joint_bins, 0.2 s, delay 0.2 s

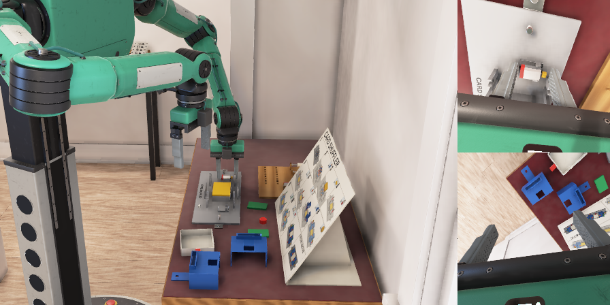R joints 87 36 -97 116 -96 83 -99, 489 -107 352, 0 0 -100, 0 100 0, 110. L joints 1 66 -52 109 43 -57 -19, 313 405 31, 1 0 -100, 90 43 0, 46. Torso joints 869. Base. Camera 1129 -1153 902, -42 81 -41, 89 46 0

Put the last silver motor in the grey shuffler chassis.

128 128 128 128 128 128 128 255 128 130 128 131 129 127 129 117 128 128 128 128
